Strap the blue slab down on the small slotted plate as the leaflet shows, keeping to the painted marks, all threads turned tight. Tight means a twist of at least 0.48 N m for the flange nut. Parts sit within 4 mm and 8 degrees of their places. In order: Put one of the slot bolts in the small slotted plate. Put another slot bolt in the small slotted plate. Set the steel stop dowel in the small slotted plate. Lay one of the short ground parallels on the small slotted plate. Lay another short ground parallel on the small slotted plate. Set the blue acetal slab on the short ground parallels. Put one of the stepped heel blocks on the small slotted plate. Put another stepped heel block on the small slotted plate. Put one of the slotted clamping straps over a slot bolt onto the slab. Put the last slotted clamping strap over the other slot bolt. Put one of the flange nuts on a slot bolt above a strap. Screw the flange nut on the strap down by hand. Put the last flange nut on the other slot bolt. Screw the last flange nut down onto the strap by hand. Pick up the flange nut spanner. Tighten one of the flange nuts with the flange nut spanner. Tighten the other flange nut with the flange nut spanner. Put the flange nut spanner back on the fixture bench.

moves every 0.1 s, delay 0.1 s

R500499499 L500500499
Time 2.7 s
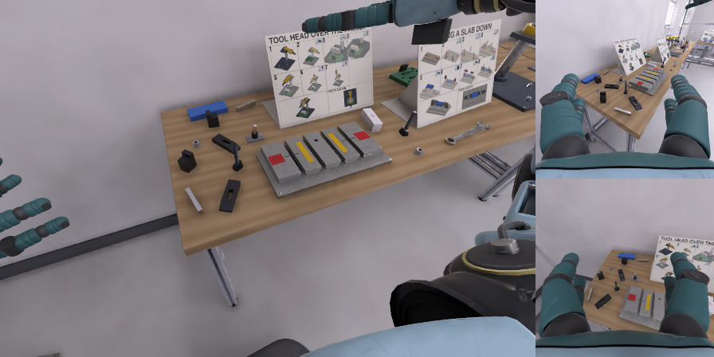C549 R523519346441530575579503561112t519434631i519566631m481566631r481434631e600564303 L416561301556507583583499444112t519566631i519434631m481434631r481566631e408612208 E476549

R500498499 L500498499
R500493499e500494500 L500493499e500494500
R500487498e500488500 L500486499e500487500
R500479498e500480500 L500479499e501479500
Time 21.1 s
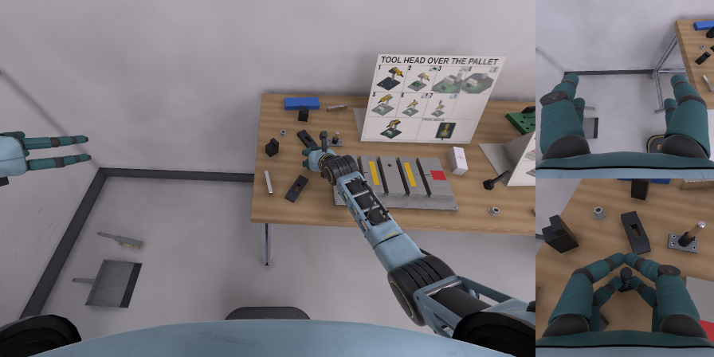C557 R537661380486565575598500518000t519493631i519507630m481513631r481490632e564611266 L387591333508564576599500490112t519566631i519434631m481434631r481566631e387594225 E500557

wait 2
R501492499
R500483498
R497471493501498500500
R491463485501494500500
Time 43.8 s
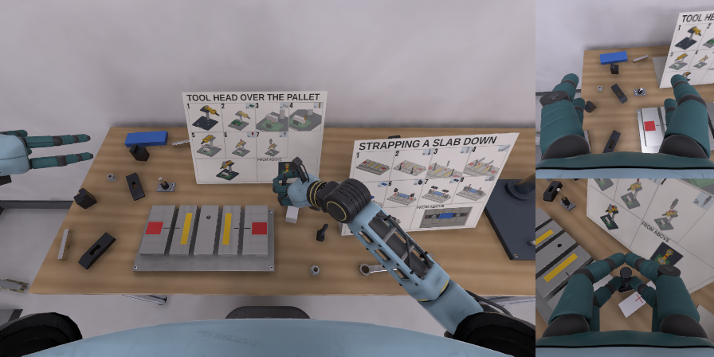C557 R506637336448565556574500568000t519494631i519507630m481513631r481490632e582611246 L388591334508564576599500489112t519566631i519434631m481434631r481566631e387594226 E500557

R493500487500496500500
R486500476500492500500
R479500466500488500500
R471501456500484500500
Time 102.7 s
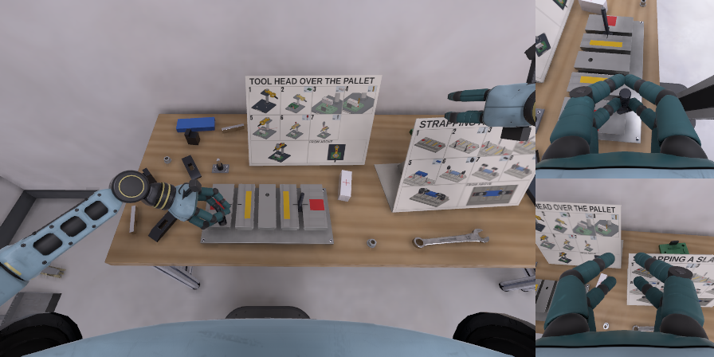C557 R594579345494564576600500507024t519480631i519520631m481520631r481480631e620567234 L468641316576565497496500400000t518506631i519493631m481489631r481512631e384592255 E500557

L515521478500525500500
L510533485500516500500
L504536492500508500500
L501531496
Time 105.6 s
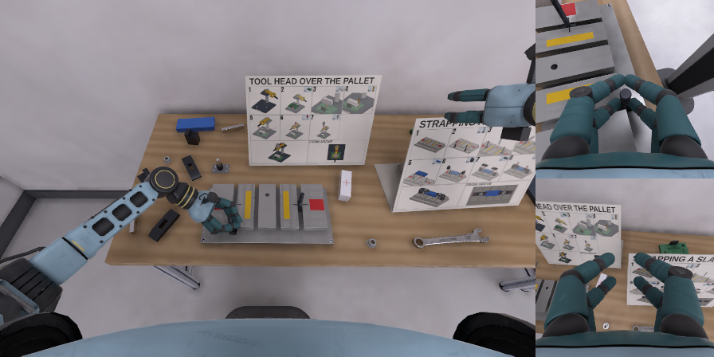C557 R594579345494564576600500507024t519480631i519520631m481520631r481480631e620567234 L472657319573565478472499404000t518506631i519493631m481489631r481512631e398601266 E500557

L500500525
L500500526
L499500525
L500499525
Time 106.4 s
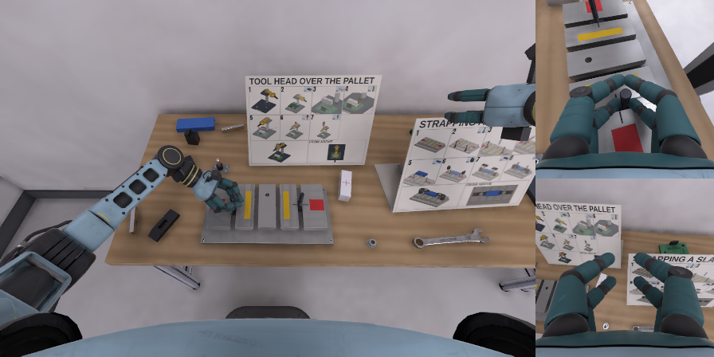C557 R594579345494564576600500507024t519480631i519520631m481520631r481480631e620567234 L472657335573565478471499404000t518506631i519493631m481489631r481512631e408600278 E500557

hold
L499499500
hold
hold
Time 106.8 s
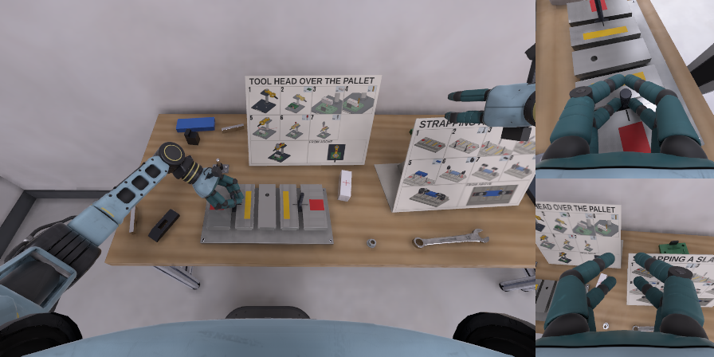C557 R594579345494564576600500507024t519480631i519520631m481520631r481480631e620567234 L473657336573565478472499404000t518506631i519493631m481489631r481512631e409599279 E500557

Lt500500499i500502498m500504498r500495498
Lt500505500i500496500m500499499r500500499
Lt500511501i500489501m500493500r500506500
Lt500512501i500488501m500492500r500507500
Lm500493500r500507500
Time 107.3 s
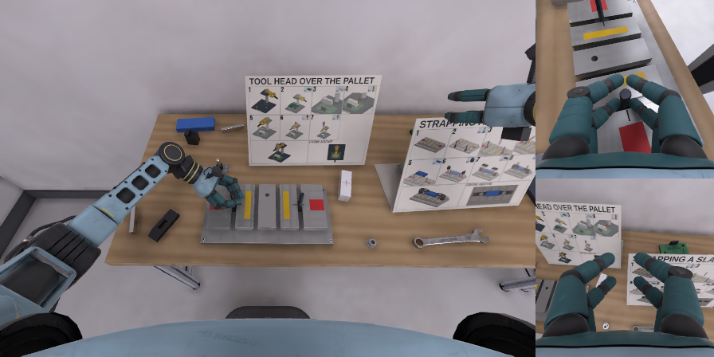C557 R594579345494564576600500507024t519480631i519520631m481520631r481480631e620568234 L473657336573565478472499404011t518514631i519487631m481485631r481515631e409599278 E500557

Li500495500r500504500
hold
hold
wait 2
L494495500
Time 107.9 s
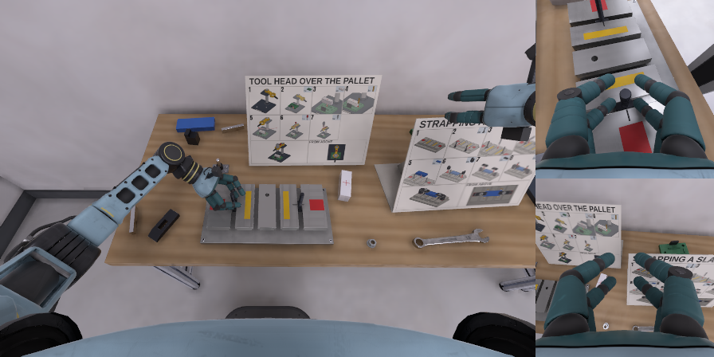C557 R594579345494564576600500507024t519480631i519520631m481520631r481480631e620568234 L473657336573565478472499404023t518520631i519480631m481480631r481520631e409599278 E500557

L488490502
L479482505
L472476507
L467471509
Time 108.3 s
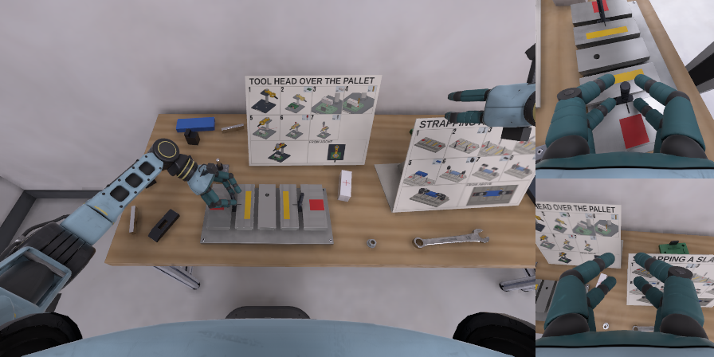C557 R594579345494564576600500507024t519480631i519520631m481520631r481480631e620568234 L467653337573565478472500404023t518520631i519480631m481480631r481520631e405598278 E500557

L465470510500498499500t500502500i500498500m500498500r500502500e481485502
L465473513500492500500
L467478516500485500500
L472486520500476500500
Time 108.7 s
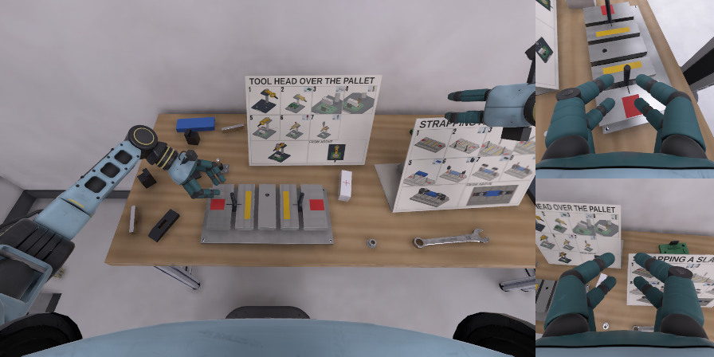C557 R594579345494564576600500507024t519480631i519520631m481520631r481480631e620568234 L456644342574565484479500402027t518522631i519478631m481478631r481522631e399593278 E500557

L477494521500470499500
L482498522500467499500
L484500522500465499500
L484500523501465499500
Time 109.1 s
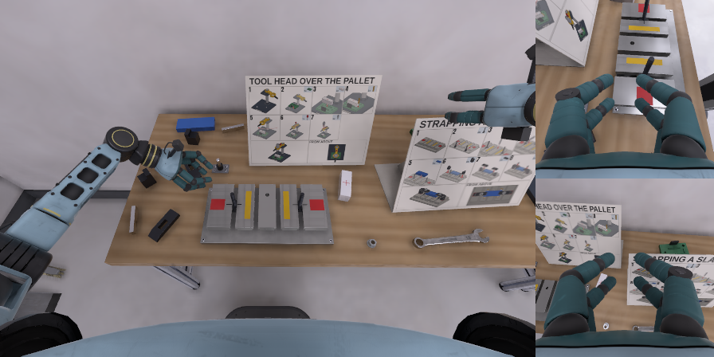C557 R594579345494564576600500507024t519480631i519520631m481520631r481480631e620568234 L450643350576565509513499401027t518522631i519478631m481478631r481522631e393593271 E500557

L484501523501464499500
L485501523501465500500
L486502522501465500500
L490504523501469500500
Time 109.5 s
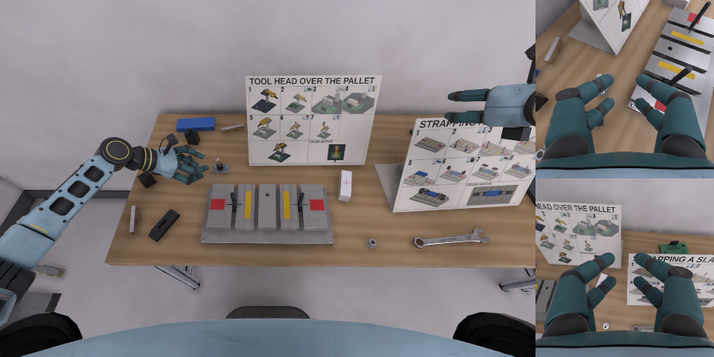C557 R594579345494564576600500507024t519480631i519520631m481520631r481480631e620567234 L445643359566565538550499413027t518522631i519478631m481478631r481522631e390594265 E500557

L495507523501474499500
L502510520501483499500
L507512516501490500500
L507509509
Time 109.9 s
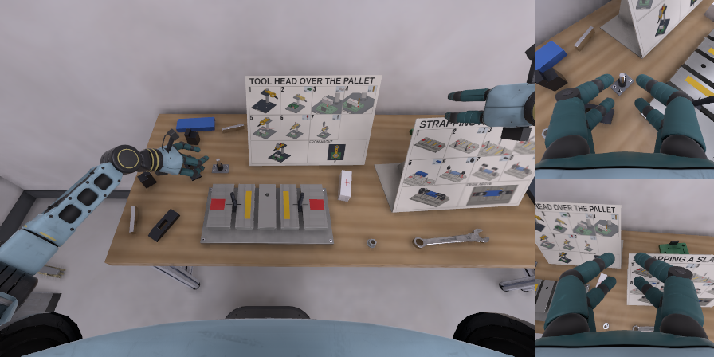C557 R594579345494564576600500507024t519480631i519520631m481520631r481480631e620567234 L444646366556564552568499427027t518522631i519478631m481478631r481522631e392596265 E500557

L505505504
hold
L500500499
hold
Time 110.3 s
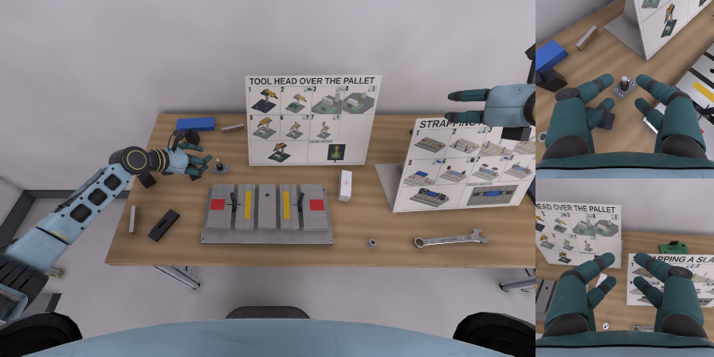C557 R594579345494564576600500507024t519480631i519520631m481520631r481480631e620567234 L446647368555564553569500428027t518522631i519478631m481478631r481522631e394597266 E500557

hold
L504505504
L509510509
L515517515
L519522518
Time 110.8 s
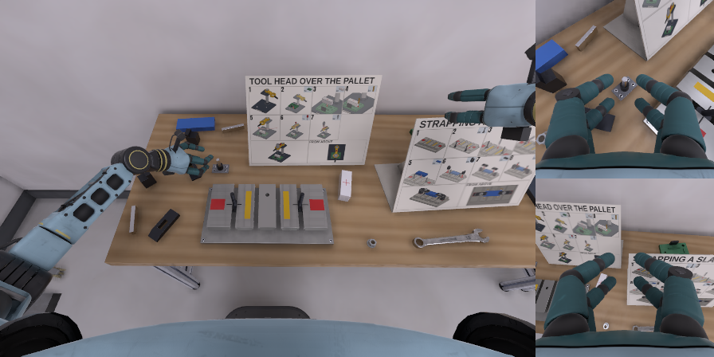C557 R594579345494564576600500507024t519480631i519520631m481520631r481480631e620567234 L447649369555564553569500428027t518522631i519478631m481478631r481522631e397598269 E500557

L520523519
L518521517
L515517514
L511513510
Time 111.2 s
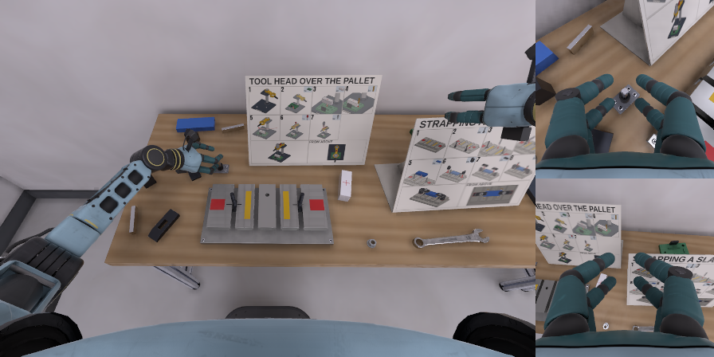C557 R594579345494564576600500507024t519480631i519520631m481520631r481480631e620567234 L453657375556564553569500428027t518522631i519478631m481478631r481522631e406600275 E500557

L507508506
hold
hold
hold
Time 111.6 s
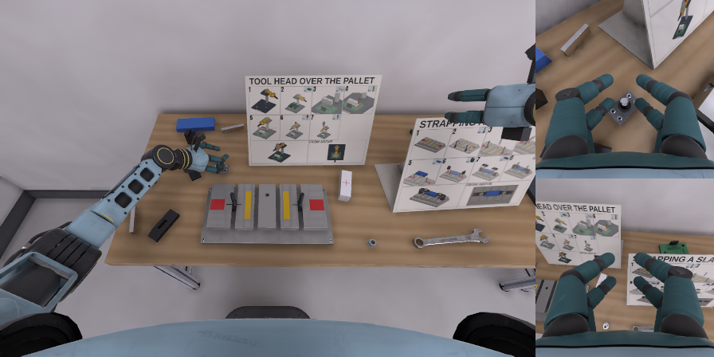C557 R594579345494564576600500507024t519480631i519520631m481520631r481480631e620568234 L456659378555564553569500428027t518522631i519478631m481478631r481522631e409601277 E500557

hold
Lt500495500i500505500m500505500r500495500
hold
Lt500495500i500505500r500495500
Lt500495500i500505500m500505500r500495500
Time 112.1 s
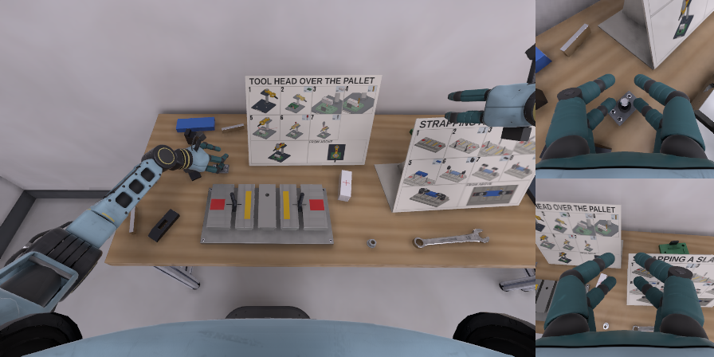C557 R594579345494564576600500507024t519480631i519520631m481520631r481480631e620568234 L456659378555564553569500428019t518518631i519482631m481481631r481519631e409601277 E500557

Lt500495500i500505500r500495500
Lt500495500i500505500m500505500r500495500
Lt500495500i500505500m500505500r500495500
Lt500495500i500505500m500505500r500495500
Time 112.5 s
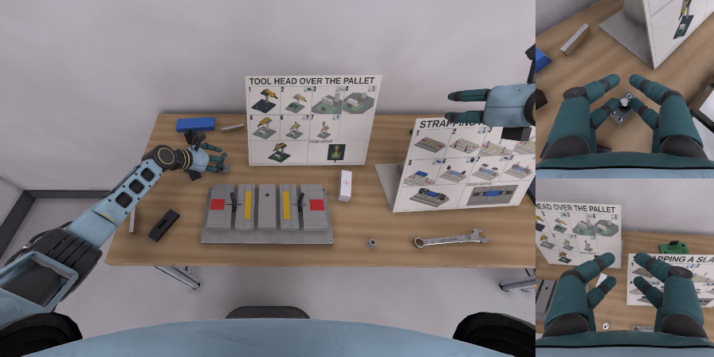C557 R594579345494564576600500507024t519480631i519520631m481520631r481480631e620568234 L456659378555564553569500428008t518512631i519487631m481486631r481513631e409601277 E500557

Lt500494500i500505500m500499500r500500499
Lt500495500i500505500m500499500r500500499
Lt500499499i500502499m500503499r500497499
Lt500494496i500510495m500514495r500487495
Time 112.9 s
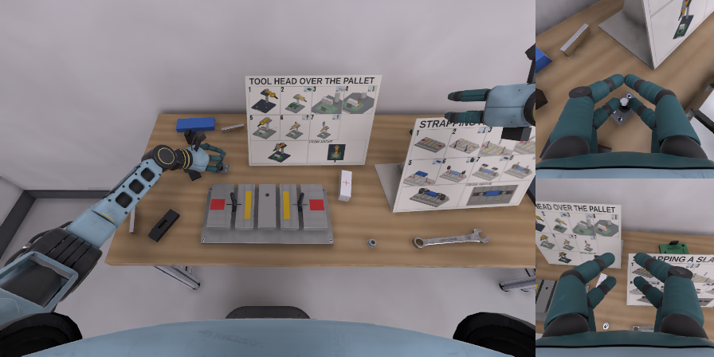C557 R594579345494564576600500507024t519480631i519520631m481520631r481480631e620568234 L456659378555564553569500428000t518506632i519492632m481486631r481513631e409601277 E500557

Lt500486491i500522486m500526487r500475487
Lt500484490i500525484m500528484r500472484
Lt500491495i500515492m500519491r500481491
Lt500498500i500505498m500509497r500491497
Lt500501500i500500499m500505498r500495498
Lt500501500r500494498
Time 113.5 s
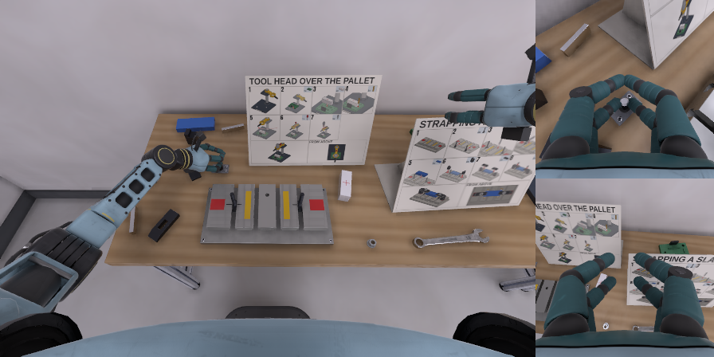C557 R594579345494564576600500507024t519480631i519520631m481520631r481480631e620568234 L456659378555564553569500428000t518506630i519493630m481488631r481512631e409601277 E500557

L499496499
L499489499
L499478499t500491495i500515492m500519491r500481491e488493500
L499467498t500482490i500527483m500532481r500468481e483490499
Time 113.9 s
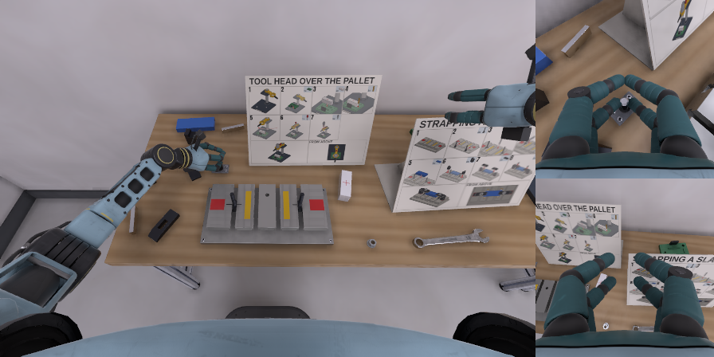C557 R594579345494564576600500507024t519480631i519520631m481520631r481480631e620568234 L456657378555564553570500428000t518506629i519494629m481488631r481511631e408600276 E500557

L502460496500501500500t500481488i500529480m500534478r500466478e481489499
L509457491500504499500t500488493i500520488m500526485r500474485
L521463483500508500500t500494497i500510494m500517492r500483492
L535474473500513500500t500501500i500500499m500508497r500493497
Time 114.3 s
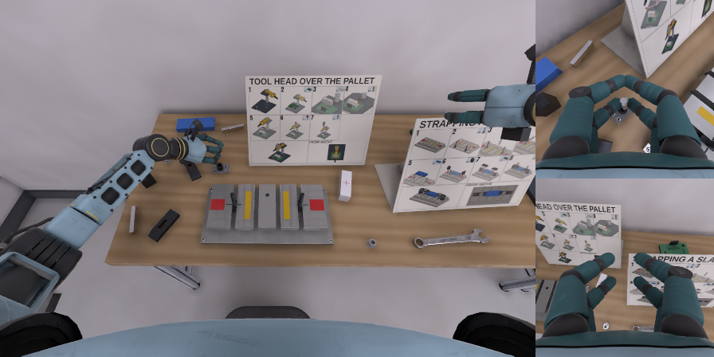C557 R594579345494564576600500507024t519480631i519520631m481520631r481480631e620568234 L458644376557564552567500426000t518505629i519495629m481488631r481510631e401597275 E500557

L547485464500517500500t500503501i500498500m500505498r500495498
L555492458500520500500
L558495455500521500500
L559497454500522500500t500491496i500513494m500519491r500481491
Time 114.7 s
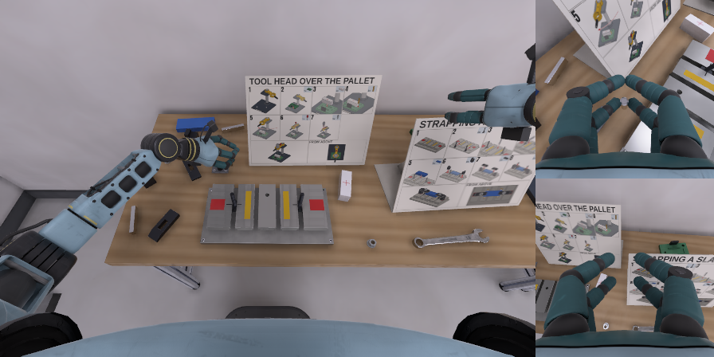C557 R594579345494564576600500507024t519480631i519520631m481520631r481480631e620568234 L474640363565565540552501414000t518508630i519492629m481487631r481512631e401598274 E500557

L558498455500522500500t500482490i500526484m500532481r500468481
L556500457500521499500t500479486i500530478m500537474r500463474
L548507464500518500500t500485491i500522485m500530482r500470482
L536518473500514499500t500492496i500513492m500522489r500479489
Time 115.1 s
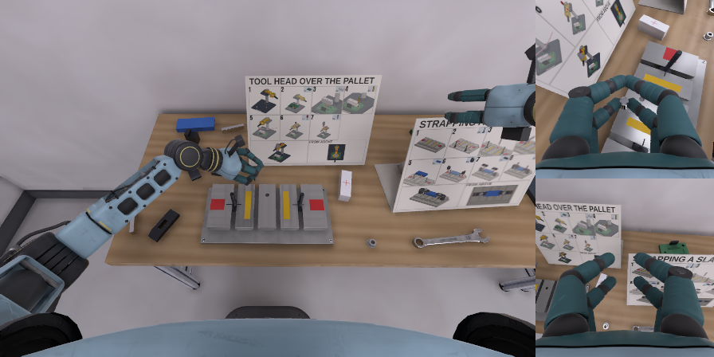C557 R594579345494564576600500507024t519480631i519520631m481520631r481480631e620567234 L492640349572565525531501405000t518505628i519495628m481489631r481510631e406600275 E500557

L522526482499509500500t500499500i500504498m500513495r500488495
L510527490t500504501i500496501m500505498r500495498
L503521495i500496501r500495498
hold
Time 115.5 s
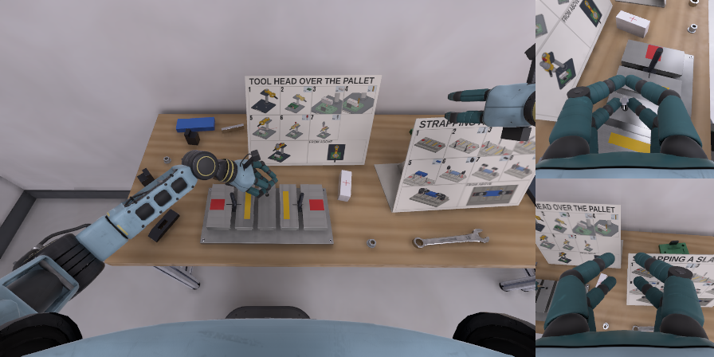C557 R594579345494564576600500507024t519480631i519520631m481520631r481480631e620567234 L498649345574565518524500403000t518509629i519492629m481487631r481511631e410603275 E500557

Lt500491496i500512494m500519491r500481491
L499501499t500481490i500526484m500532481r500469481
Lt500479487i500529478m500537474r500463474
Lt500486492i500521486m500530482r500470482
Lt500493497i500512493m500522489r500479489
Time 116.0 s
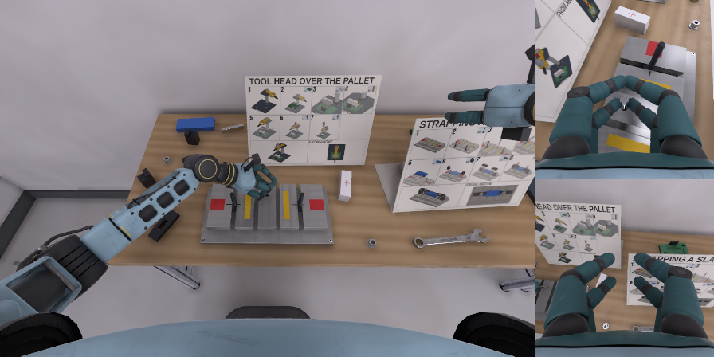C557 R594579345494564576600500507024t519480631i519520631m481520631r481480631e620568234 L498650345574565518524500403000t518505628i519495627m481489631r481510631e411603274 E500557

L499500499501500498500t500499500i500503499m500512495r500488495
L498501499502500496500t500504502i500495502m500505498r500495498
L497503499502500495500
L497504499501500495500t500503501e499501497
L498506499t500492496i500512494m500519491r500481491
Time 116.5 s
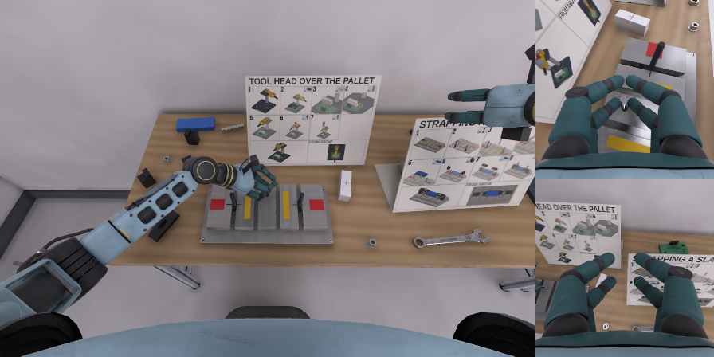C557 R594579345494564576600500507024t519480631i519520631m481520631r481480631e620567234 L498651345577561519524501403002t518509630i519491629m481488631r481511631e411604273 E500557

L498509499t500482490i500526484m500532481r500469481
L499510499t500479487i500530478m500537474r500463474
L499511498t500486492i500521486m500530482r500470481
L500512498500500500500t500493496i500512493m500521489r500479489
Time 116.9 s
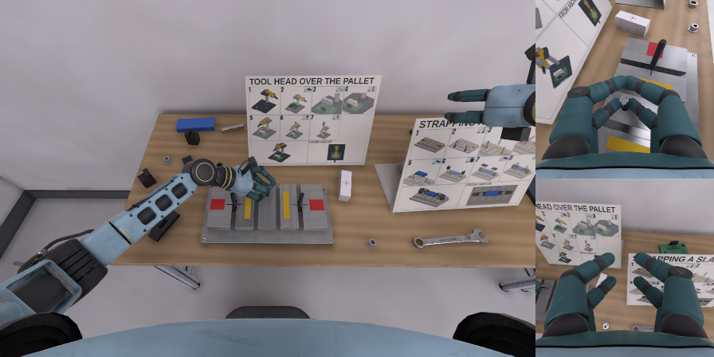C557 R594579345494564576600500507024t519480631i519520631m481520631r481480631e620568235 L498652345578560519524501403000t518505628i519495627m481489631r481510631e411604274 E500557

Lt500499500i500502499m500512495r500488495
Lt500504502i500495502m500499501r500502501
Lt500504502i500495502
Lt500506502i500492503m500500502r500500502
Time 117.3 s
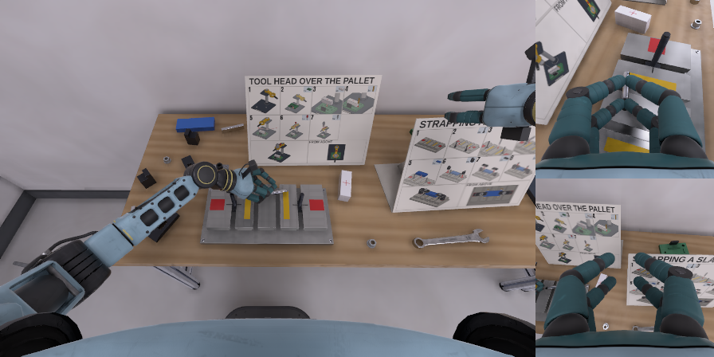C557 R594579345494564576600500507024t519480631i519520631m481520631r481480631e620567234 L498655344578560519524500403001t518509629i519492628m481492630r481507630e412605272 E500557

Lt500503502i500494503
Li500497502m500503501r500498501
L499500500t500499500i500500501
Lt500510500i500491500m500487500r500514500
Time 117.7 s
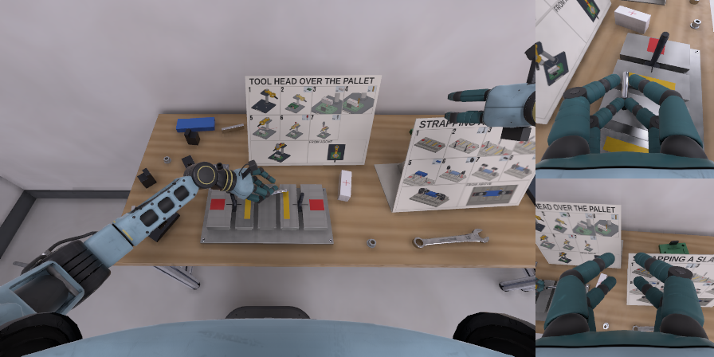C557 R594579345494564576600500507024t519480631i519520631m481520631r481480631e620567234 L498655345578560519524500403009t518512631i519487631m481493632r481507632e412605273 E500557

Lm500487499
Lt500508500i500493500
Lt500502500
hold
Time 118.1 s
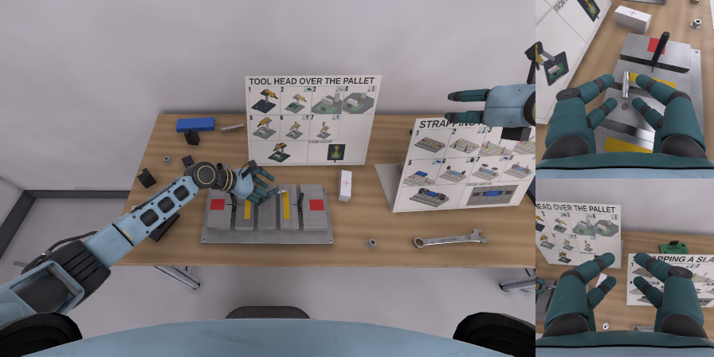C557 R594579345494564576600500507024t519480631i519520631m481520631r481480631e620568234 L498655345578560519524500403026t518521631i519479631m481481631r481520631e412605273 E500557

Li500501500
hold
Lt500499500
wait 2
L494496498
L490492496
L486489495
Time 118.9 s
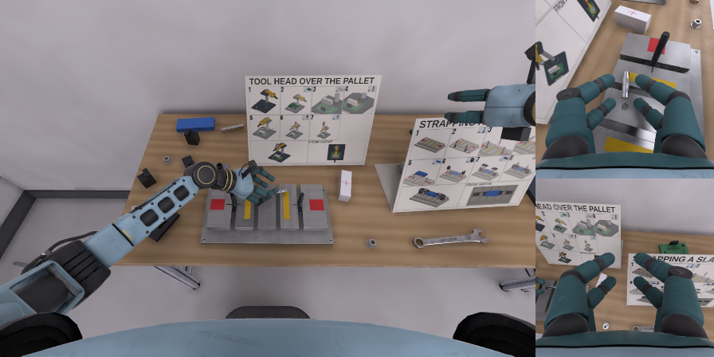C557 R594579345494564576600500507024t519480631i519520631m481520631r481480631e620567234 L497655344578560519524500403024t518520631i519480631m481480631r481521631e411604272 E500557

L485488495
L489491497
hold
hold
